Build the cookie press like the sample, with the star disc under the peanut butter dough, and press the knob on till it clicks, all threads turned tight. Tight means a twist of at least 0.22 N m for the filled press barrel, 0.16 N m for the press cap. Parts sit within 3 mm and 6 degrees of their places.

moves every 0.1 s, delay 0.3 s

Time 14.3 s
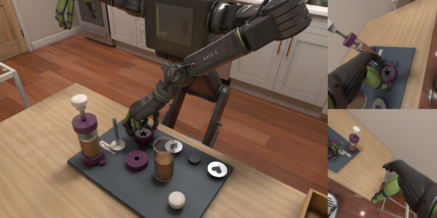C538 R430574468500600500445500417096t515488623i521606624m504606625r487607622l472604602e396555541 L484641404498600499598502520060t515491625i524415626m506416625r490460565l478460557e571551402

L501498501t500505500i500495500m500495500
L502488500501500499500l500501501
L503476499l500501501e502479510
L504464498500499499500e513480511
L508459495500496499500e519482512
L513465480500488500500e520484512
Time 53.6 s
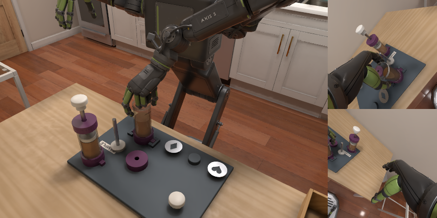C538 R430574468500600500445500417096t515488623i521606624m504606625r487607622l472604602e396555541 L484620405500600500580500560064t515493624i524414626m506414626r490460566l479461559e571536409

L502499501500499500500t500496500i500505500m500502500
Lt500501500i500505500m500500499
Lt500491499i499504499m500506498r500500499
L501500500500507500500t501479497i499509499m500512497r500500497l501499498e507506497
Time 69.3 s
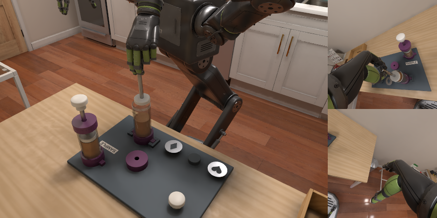C538 R420574502500600500420500440096t515488623i521606624m504606625r487607622l472604602e413555582 L484587404500600501522499598002t515462624i524444626m506446624r490457556l478459551e560535399

L501504500
L501504501i498510497m500504499
L501503501
L501503501
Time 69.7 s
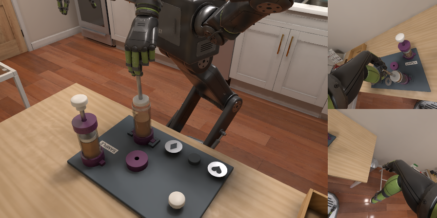C538 R420574502500600500420500440096t515488623i521606624m504606625r487607622l472604602e413555582 L483588404500600501522499598002t515462624i524444626m506446624r490457556l478459551e559535399

L502503501
L502502501
L501500500
hold
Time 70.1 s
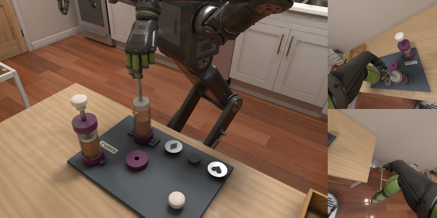C538 R420574502500600500420500440096t515488623i521606624m504606625r487607622l472604602e413555582 L483590404500600501522499598002t515462624i524444626m506446625r490457556l478459551e559535399

hold
L503509502499500502500
L504519503498500503500e499509494
L504522504498500503500
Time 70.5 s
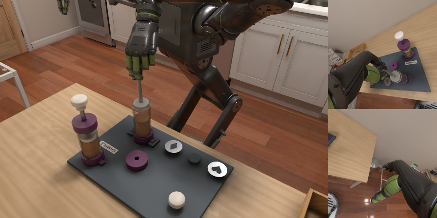C538 R420574502500600500420500440096t515488623i521606624m504606625r487607622l472604602e413555582 L483591404500600501522499598002t515462624i524444626m506446625r490457556l478459551e559535399

L504521503498500503500
L503516502
L502510502t501491497i499507497m500502499
L501504501t500497499i500502499m500501499
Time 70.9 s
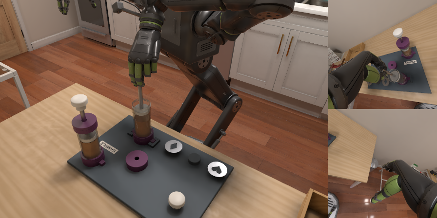C538 R420574502500600500420500440096t515488623i521606624m504606625r487607622l472604602e413555582 L484598405497600498522502598002t515462624i524444626m506446625r490457556l478459551e559538397

Lt500501500i500499500m500499500
L502501500t500503500i500497500m500496500
Lt500505500i500495500m500494500
Lt500507500i500493499m500491500r500500503l500500503
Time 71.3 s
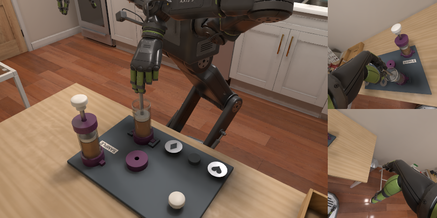C538 R420574502500600500420500440096t515488623i521606624m504606625r487607622l472604602e413555582 L484603405495600497522504597002t515463624i524444626m506446625r490457556l478459551e558539396

Lt500504501i499495500r500501504l500501503
Li499498500m501497501r500502507l501502506
Lt501499500r500501504
Li500501500r500500503l500500503
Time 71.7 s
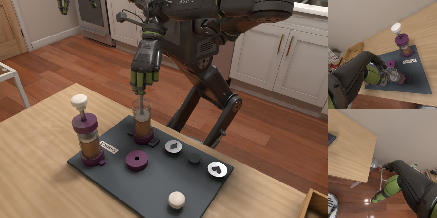C538 R420574502500600500420500440096t515488623i521606624m504606625r487607622l472604602e413555582 L484603405496600497522504597014t514468624i524439625m506440625r490457557l478459552e558540396

Lr500500502l500500502
Lr500500502
Lr500500502
L501497501t500507500i500494500m500494500l500500501
L501487500501500499500t500519500i500482500m500482500r500501501
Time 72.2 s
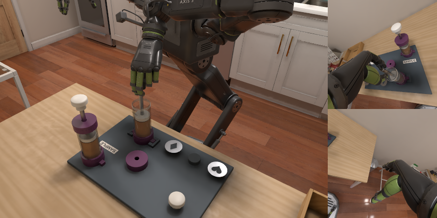C538 R420574502500600500420500440096t515488623i521606624m504606625r487607622l472604602e413555582 L484603405496600497522504597017t515469624i523437626m507437626r490459564l478461558e558540396

L502479497501503497500t500529500i500472500m500472500r500501501
L510489487501513497500t500524500i500477500m500477500
L516507475501525498500m500487499
L510524469501532499500e548559489
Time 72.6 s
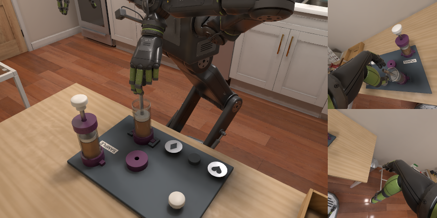C538 R420574502500600500420500440096t515488623i521606624m504606625r487607622l472604602e413555582 L484600405497600498523503597042t515481624i523425626m507424626r490460566l478461559e559539396

L499534468500535500500
L490538468499536501500
L485538470499536501500
L484539472499534501500
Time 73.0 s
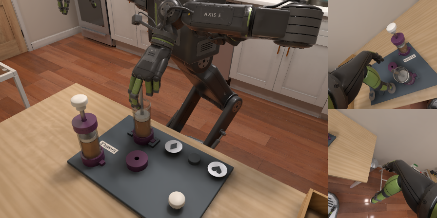C538 R420574502500600500420500440096t515488623i521606624m504606625r487607622l472604602e413555582 L488606394500600501558499581079t515500624i523407626m507406625r490460566l478461559e575554394

L485539474499530501500
L491535483499519501500
L497529493e492498497
L500521500500502501500e493497498
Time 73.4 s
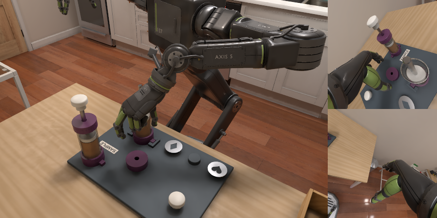C538 R420574502500600500420500440096t515488623i521606624m504606625r487607622l472604602e413555582 L483624380501600501591499541079t515500624i523407626m507406625r490460566l478461559e581567393

L500512502e496497499
L500506502
L500501501
hold
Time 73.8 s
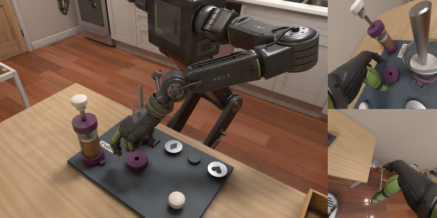C538 R420574502500600500420500440096t515488623i521606624m504606625r487607622l472604602e413555582 L481636377500600500596500530079t515500624i523407626m507406625r490460566l478461559e577566391

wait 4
L500498502
hold
hold
hold
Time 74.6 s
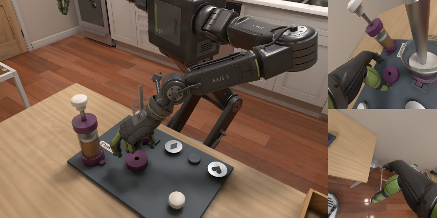C538 R420574502500600500420500440096t515488623i521606624m504606625r487607622l472604602e413555582 L481637377500600500595500530079t515500624i523407626m507406625r490460566l478461559e577566391

L501507502
L501516502
L501519502e492494498
L501518502t500495500i500503500m500505500
L501514501
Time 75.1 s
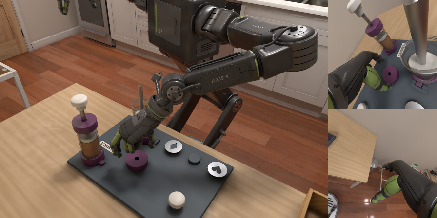C538 R420574502500600500420500440096t515488623i521606624m504606625r487607622l472604602e413555582 L481638377500600500595500530079t515500624i523407626m507406625r490460566l478461559e576566391

L501510501t500495500i500503500m500504500
L501504501t500497500i501500500e496497499
Lt500488500i500505500m500506500r500500498l501500499
L500498501500500500500t500496500i500501500m500502500r499500500l501500500
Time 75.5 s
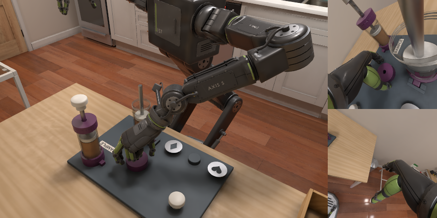C538 R420574502500600500420500440096t515488623i521606624m504606625r487607622l472604602e413555582 L481646378500600500596500530073t515497624i523409626m507410625r490460566l478461559e573565390

Lt500489500i499505500m500506500r500500498l500500498
Lt501481498i499509500m500510499r500500497l500500497
Lt502473495i499513499m499514497
Lm499515497r500500497l501499498
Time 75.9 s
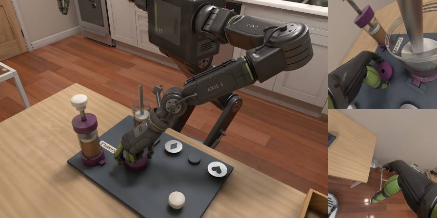C538 R420574502500600500420500440096t515488623i521606624m504606625r487607622l472604602e413555582 L481648378500600500596500530062t515490624i524412626m507413625r490460565l479461559e572564390

Lt501473494i499515498m500519496r500500497l501499498
Ll501499498
Lr500499497l500500498
L501497501t500471494i500513499l500500498
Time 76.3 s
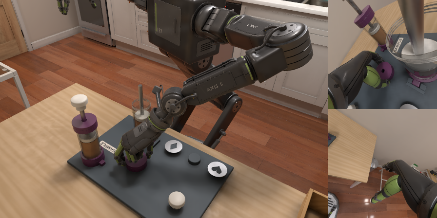C538 R420574502500600500420500440096t515488623i521606624m504606625r487607622l472604602e413555582 L481648378500600500595500530056t516486624i523416626m506414625r490460562l479460556e572564390

L502487501500499500500
L504476501500496500500i499512499m499517497r500499498l500499498
L512467505500485500500
L521463508500473499500
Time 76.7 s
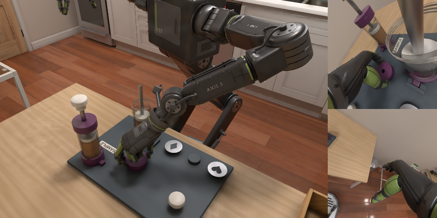C538 R420574502500600500420500440096t515488623i521606624m504606625r487607622l472604602e413555582 L481647378500600500595500530056t516487624i523417625m507416625r490459559l479460553e572564390

L526463509500466499500t502471494r499499499
L527464509500463500500
L527465508500462500500
L528466508500462499500e500492502
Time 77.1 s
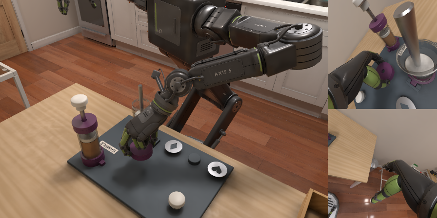C538 R420574502500600500420500440096t515488623i521606624m504606625r487607622l472604602e413555582 L486635379500600500586500550056t515487624i523417625m506415625r490459557l478459551e581566393

L528467509500462498500e494485499
L527466510500463498500e489473500
L521466512501463499500
L513466516501462499500
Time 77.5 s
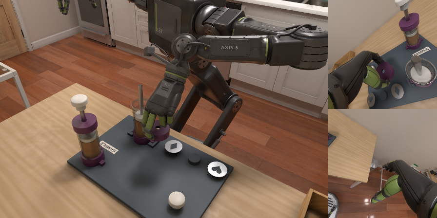C538 R420574502500600500420500440096t515488623i521606624m504606625r487607622l472604602e413555582 L498619383499600500545500589056t515487624i523417625m506416625r490458556l478459551e587567396

L497467521501463498500
L482469526501466498500e442429518
L472473528500470499500
L468477527500475499500
